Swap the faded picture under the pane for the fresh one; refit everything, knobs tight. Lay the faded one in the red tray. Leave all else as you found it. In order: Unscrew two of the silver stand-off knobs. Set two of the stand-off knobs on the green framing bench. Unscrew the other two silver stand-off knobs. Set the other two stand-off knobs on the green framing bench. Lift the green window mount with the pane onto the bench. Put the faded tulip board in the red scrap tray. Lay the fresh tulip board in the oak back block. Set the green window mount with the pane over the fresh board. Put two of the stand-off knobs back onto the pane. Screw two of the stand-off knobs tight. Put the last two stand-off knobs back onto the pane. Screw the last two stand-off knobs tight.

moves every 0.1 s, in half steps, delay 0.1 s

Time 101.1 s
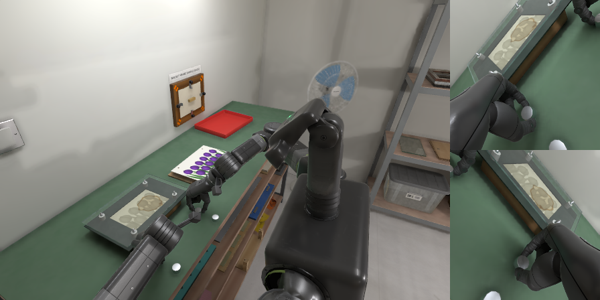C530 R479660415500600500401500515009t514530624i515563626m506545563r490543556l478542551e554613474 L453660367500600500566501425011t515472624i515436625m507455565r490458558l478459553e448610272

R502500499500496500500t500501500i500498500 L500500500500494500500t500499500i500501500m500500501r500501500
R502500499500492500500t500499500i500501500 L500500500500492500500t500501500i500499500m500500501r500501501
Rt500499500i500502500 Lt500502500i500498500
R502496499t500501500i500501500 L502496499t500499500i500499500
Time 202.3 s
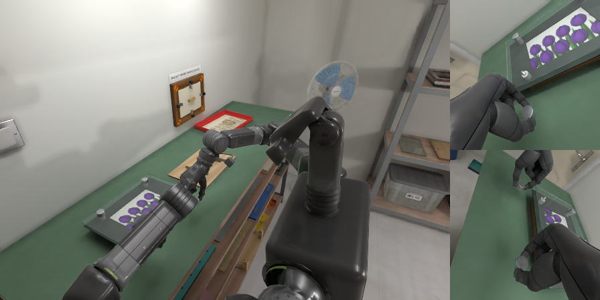C530 R476647416501600500424500435010t515528624i515562625m506545563r490542556l478542551e558612475 L451647369501600500598499480009t515470624i515437625m507456563r490459557l478459551e445605289

R445470525501462502500 L448470530499404503500e526394598
R444470523501462502500 L446472531498404501500e537400598
R446474522501462502500 L448476530500408500500e542418593
R450478521500466500500 L454482528501416502500e543438588
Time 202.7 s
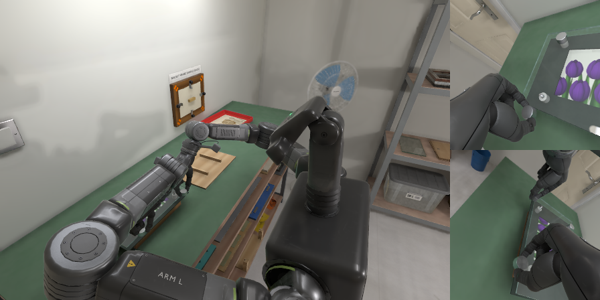C530 R465642421500600500443500418010t515528624i515562625m506545563r490542556l478542551e547612472 L441641376501600499590500544009t515470624i515437625m507455563r490458556l478458551e449585308

R459486518502472499500 L464488522501434502500e539456572
R473496510503482501500 L475498513501456502500e526480552
R489504504501490502500 L487506505501476502500e511498528
R497506499 L496508500
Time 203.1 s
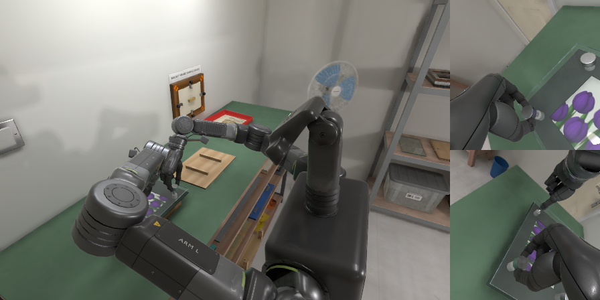C530 R457640424500600500458500409010t515528624i515562625m506545563r490542556l478542551e537611466 L434640380500600500566500575009t515470624i515437625m507455563r490458556l478458551e457575323

R501506497 L501506497500498500500
hold
hold
hold
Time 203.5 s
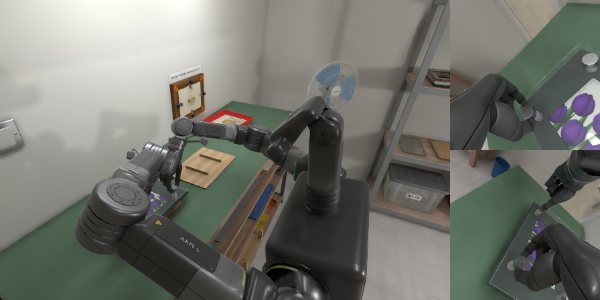C530 R457642424500600500459500409010t515528624i515562625m506545563r490542556l478542551e536612466 L433642380500600500563500578009t515470624i515437625m507455563r490458556l478458551e457576324

L502498499
hold
hold
R501496497
hold
hold
R501498497
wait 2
R501500497 L501500497
R500504496 L500502496
R500506496 L500506496
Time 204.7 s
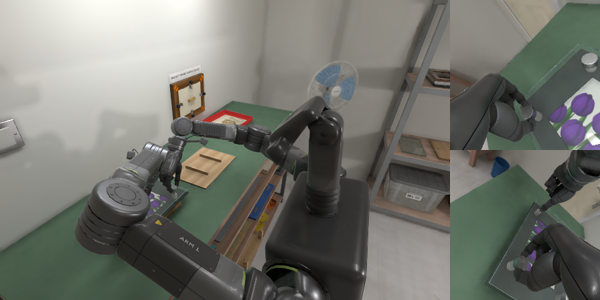C530 R457642424500600500459500409010t515528624i515562625m506545563r490542556l478542551e536612466 L434642380500600500563500578009t515470624i515437625m507455563r490458556l478458551e457576324

R500506496 L500506496
R501506497 L503508496
R502508499 L503508496
R502508499 L502508499
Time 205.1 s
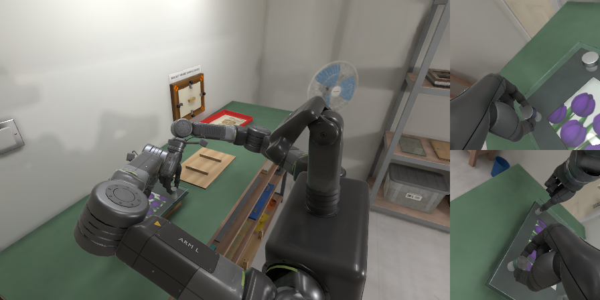C530 R456643424500600500459500409010t515528624i515562625m506545563r490542556l478542551e536613466 L433643380500600500563500578009t515470624i515437625m507455563r490458556l478458551e456577324

R502506499 L502506499
R501504497 L502504499
hold
hold
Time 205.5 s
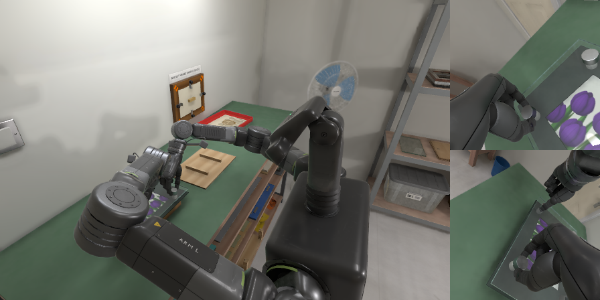C530 R457645424500600500459500409010t515529624i515562625m506545563r490542556l478542551e536613466 L434645380500600500563500578009t515470624i515437625m507455563r490458556l478458551e456578324

R502498499 L501498497
Lt500490498r500499500
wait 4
R499500498500528500500t501514496i502488497r500501500 L500500500500530500500t500487496i502512496
R500500500500560500500t501516495i502486496 L500500500500560500500t500485496i502514496
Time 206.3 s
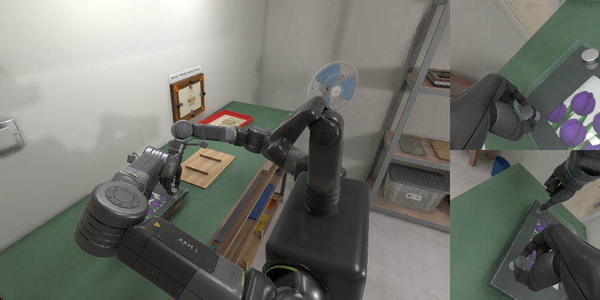C530 R457645424500600500459500409010t515529624i515562625m506545563r490542556l478542551e536613466 L434645380500600500563500578010t515471624i515437625m507455563r490457556l478458551e456578324

R500500500500586500500 L499500498502586499500
R499500498500596500500i502485495 L499500498502596499500t501485496i502515496e488486424
R499500498500600500500 L499500498500600500500
R500500500500600500500 L500500500500600500500
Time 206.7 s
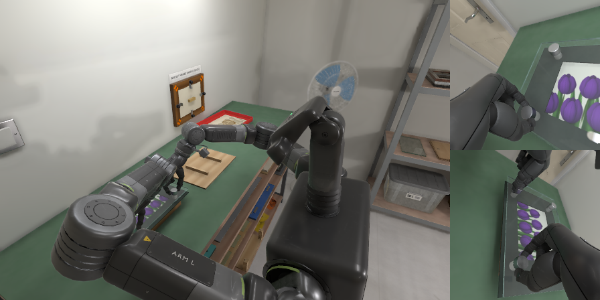C530 R457645424500600500415500447009t514529624i515562625m506545563r490543556l478542551e544611470 L433645380500600500596500529009t514470624i515437625m507456563r490457556l478458551e454575313

R500500500500602500500 L500500500502600499500
R500500500500606500500 L500500500502604499500e488526402
R500500500500608500500 L500500500502606499500
R500498500500606500500 L500500500500604500500e495532416
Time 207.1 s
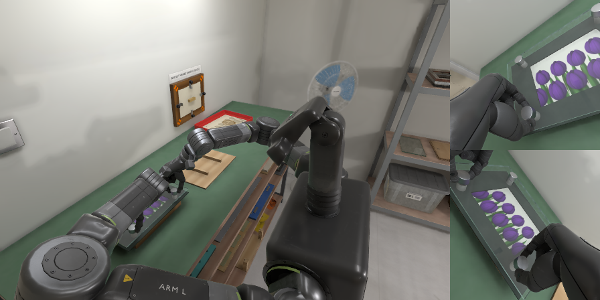C530 R457645424500600500401500514010t514529624i515562625m506545563r490543556l478542551e544606470 L433645380500600499592500460009t514471624i515438625m507456563r490457556l478458551e451578295

R500498500502598499500 L500500500502596499500
R500498500502592499500 L500500500502592499500
R501498502502590499500t505516496i502487496e434486449 L501500502502588499500
R500498500499586498500e443468449 L501500502500584500500
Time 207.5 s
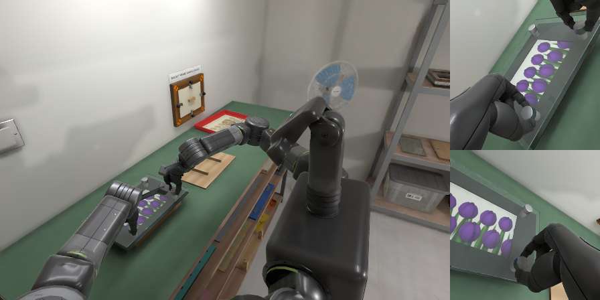C530 R457645425499600500430500572010t513528624i515561625m506545563r490543556l478542551e533602463 L433645380500600500548500412009t514471624i515438625m507456563r490457556l478458551e451585282

R502500499499588498500e445442441 L501500502500586500500e482578501
R502500499499592498500e448430430 L503500501500592500500e475602516
R502498499501596497500t505517495e453430421 L503500501499596498500e475610538
R502498499501592497500e456440424 L503500501499592498500
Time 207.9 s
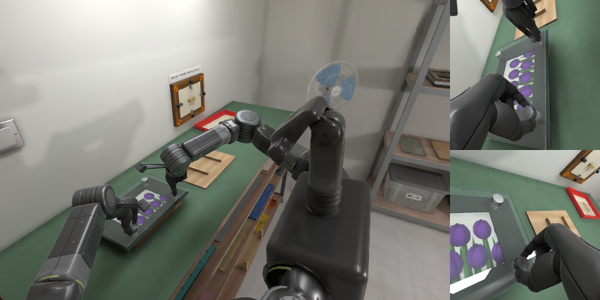C530 R457645425500600500483500599010t513528624i515561625m506545563r490543556l478542551e522593452 L433645380499600500491500400009t515471625i515438625m507456563r490457556l478458551e447598281

R503498501500580500500t504513497i501490497e464454433 L503500501499580498500t501487497i502510497
R502496499500556500500t502504499i501496499e477468449 L504498500500556500500t500496499i501503499
R501496497499530498500t500499500i500501500 L504496498499530498500t499501500i500499500
Rt501499500i500501500e492490481 Lt499502500
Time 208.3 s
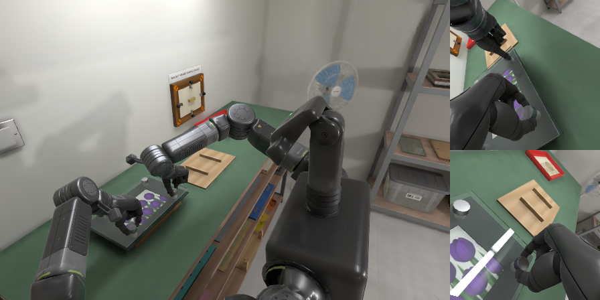C530 R457645425500600501530499595011t512528624i515562625m506545563r490543556l478542551e516583440 L433645380499600501447501415010t516471625i516437625m507456563r490457556l478458551e445608290

R501496497497498499500t501498500i500501500 L504496498497498499500t499502500i500499500
R504496498498470501500t501497500i500501500e515478508 L504498498498470501500t499503500i500499500
R504496498498440501500t500495500i500506500m500500502r500499501l500499501 L504498498500440500500t500505500i500494500m500500502r500501501l500501501
R504496500500418500500t501497500i500506499r500499504l500499504 L504496500501418502500t500504500i500494500m500501506r500500503l501503503e511472444
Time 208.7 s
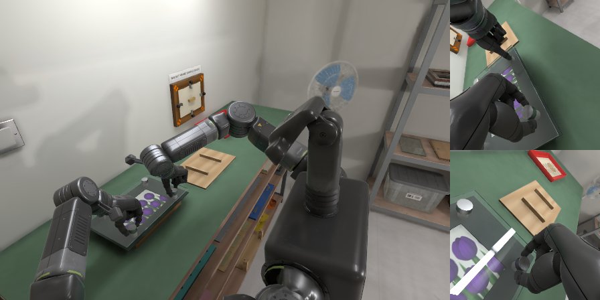C530 R456645424500600500520500598015t513525624i515565626m506545563r490543556l478541551e516581439 L433645380500600500455500410015t515474625i515434626m507456563r490457556l478458551e445608290

R504496498500408500500t501499500m500499507l500499503 L504496500500408500500t500502500r500501504l501502505
R503498501500404500500i500502500m500498508r500499507l501499505 L504496503500404500500i500499500m499500506r500503504l500501503
R503500501498404501500t501500500m500499507l501499504 L504500503500404500500m499500506r500502504l500499504e509456484
R503500501498408501500m500500502r500499504l501499504 L502498504500406500500m500500502r500502504l500500503
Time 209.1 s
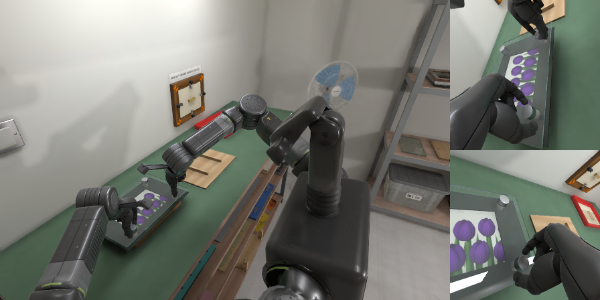C530 R457644424500600500459500591019t514523624i515571625m506543571r490541563l478540556e526578448 L434645380500600500516500401020t515477625i515429626m506456570r490460561l478460555e447602280

R503498501500406500500i500499500m500501502r500500502l500500502 L501498502500404500500m500500502r500500502e504452520
R503498501500406500500l500500501 L503496501500404500500m500500502r500500502l500500502
R503498501500406500500r500500501 L503496501501404502500r500500502
R503500501498406501500m500500501 L503498501501404502500r500500502l501500501e497470570
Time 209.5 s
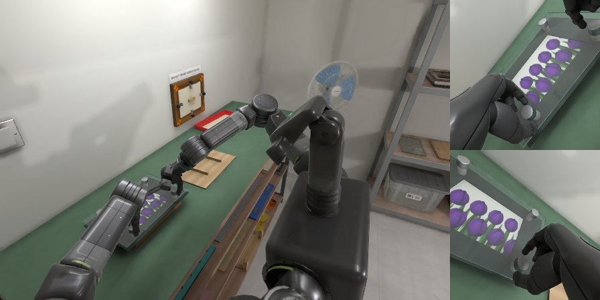C530 R457644424500600500412500548019t515523624i515571625m506544573r490541566l478539559e538581460 L434644380500600500572499431019t515477625i515429626m506457573r490460564l478460558e448593282

R503498501498404501500 L501498502500402500500l501501501
R501498502498406501500 L500496500500404500500
R501498502500410500500e520538521 L502498499500408500500e502482588
R500498500500412500500e500550513 L502498499500410500500
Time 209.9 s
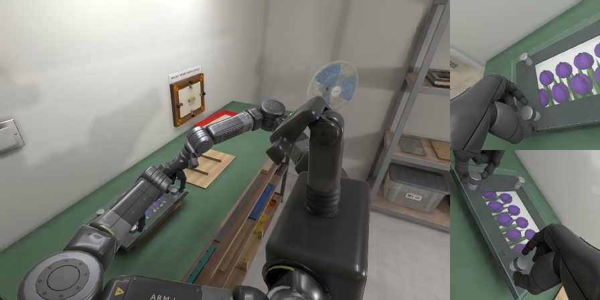C530 R457644424500600500401500485019t515523624i515570625m507543574r490540566l478539559e547589468 L433644380500600500599500488019t515477625i515429626m506457574r490460566l479461560e448588297

R501498497500408500500e482580510 L502498499499408498500e514484588
R502498499500404500500e464604501 L504500498499404498500e525468591
R502500499498404501500t500504500i499496500e449592487 L502500499497406499500t500494500i500506500e536452587
R502498499498410501500 L502496499498414501500e535464577
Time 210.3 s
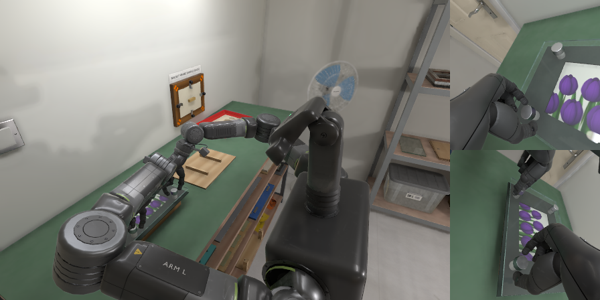C530 R457644424501600500423501437019t515523624i515570625m507543574r490540566l478539559e545603470 L434645380501600500591499542019t515477625i515429626m506457574r490460566l479461560e450584313

R503498496501434502500t500504500i500495500 L502496499501436502500t500494500i500506500
R503496496501466502500t500503500i500495500 L503498496500466500500t500495500i500502500
R501498497t500503500i501495500 Lt500495500
Rt500503500i500499500 Lt500499499i500503499
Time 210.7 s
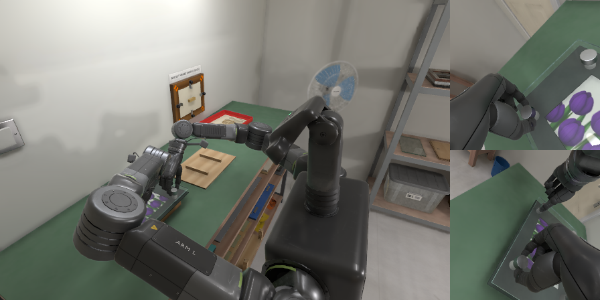C530 R457644424500600499459499409012t515528624i515565626m507543574r490540566l478539559e537610467 L434645380500600500562500578010t515470625i515434626m506457574r490460566l479461560e455580324

Rt500499500i500498499 Lt500494498i501509498m500500499r500499499l500500499
Rt500505499i501492498m500500499r500500499 Lt501488496i502515496m500500497r500500497l500500497
Rt501511497i502486496m500500497r500500497l501500497 Lt501484495i503518494l501500497
R502498499502516499500t502515496i503483495 L502496499503516501500i502517495m500500497r500500497
R502496499502544499500t501514496m500500497r500500497 L502496499503544501500i502516495m500500497r500500497l501499497e497484470
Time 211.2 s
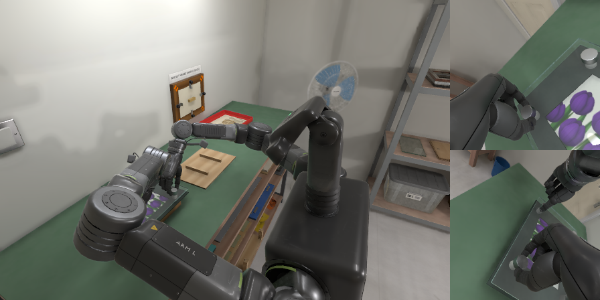C530 R457645424500600499459499409009t515529624i515564625m507543573r490540565l479539558e537610467 L434645380500600499563500578008t516469624i516436625m506457571r490460563l479461557e455580324

R502496499500572500500m500500497r500500497l501501498 L501494497500572500500m500500497r500500497
R504496500501588502500m500500497l501501498e549464523 L501496497500588500500m500500497r500500497l500500498
R504496498501594502500t502514496m500500497r500500497l500500498 L502496499500594500500m500500497r500500497l500500498
R502496499500596500500m500500497l500500498 L502496499502596499500e488498420
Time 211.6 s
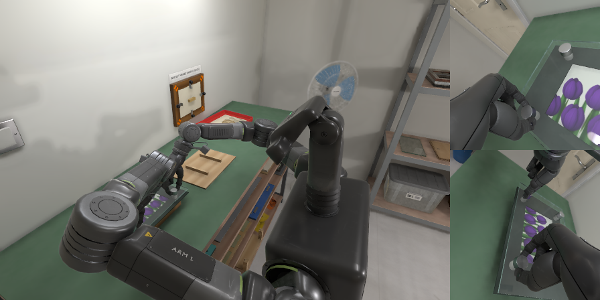C530 R457645424500600500426500433009t514530624i516563625m507544569r490540561l479540555e544606470 L434645380500600499589500546008t516469624i515436625m506457568r491460560l479460554e454577315

R502496499500596500500m500500497r500501497l500500498 L502496499500594500500m500500497r500499498l500499498
R501496497500596500500e491448487 L501496497502594499500
R501496497500598500500m500500497r500501498l500501498 L501496497502598499500
R501496497500598500500 L502496499502598499500m500499499r499499499l500499499e493530413
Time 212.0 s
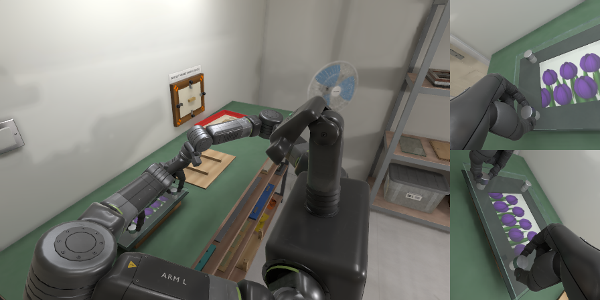C530 R457645425501600500400501491009t515530624i516563625m507544565r490541558l479540553e547597470 L434645380500600499598500483008t516469624i515436625m506457564r491460557l479459552e451578299

R501496497501598502500 L500496500500596500500e499522428
R501496497503596501500t503515496m500501499r499501499l500501499 L502496499500594500500
R501496497502594499500e433472448 L502496499502592499500m500499499r500498499e498530455
R501496497499588498500 L500496500502588499500
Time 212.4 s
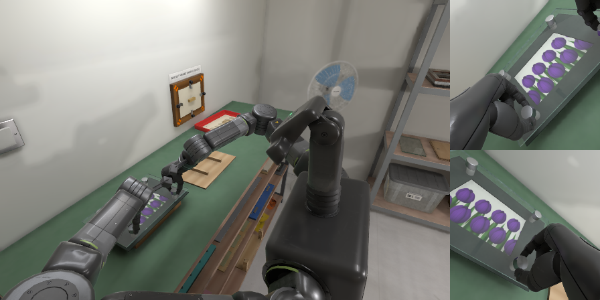C530 R457645425499600500416500554009t514529624i516562625m507544563r490542557l478541551e538591464 L434645380500600499567499426008t516469624i515436625m507456563r490459556l478458551e451583284

R501496497500584500500 L501494502503584501500
R501496497500588500500e438488440 L501494502501588502500e479580500
R501496497499592498500t505516495r500501499e442466427 L503496501501592502500e476600518
R501496497499594498500e446460422 L502496499500594500500e477598537
